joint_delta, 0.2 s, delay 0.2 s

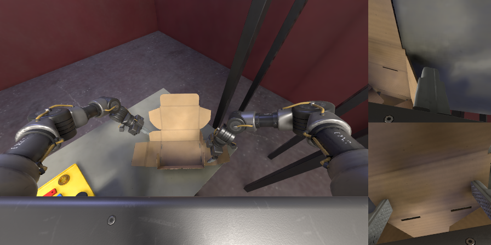R joints 64 28 -109 95 -46 -18 57, 425 -139 17, -1 26 -97, -100 -2 0, 109. L joints 59 30 -91 53 -53 26 21, 536 215 33, -11 -61 -78, 99 -5 -10, 0. Torso joints 880. Base. Head 0 56. Camera 119 -1 764, 56 0 -83, 0 -100 0

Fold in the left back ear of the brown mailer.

R492497497483510505487501 L447594576746541326603501 T499 B500500500 E500500
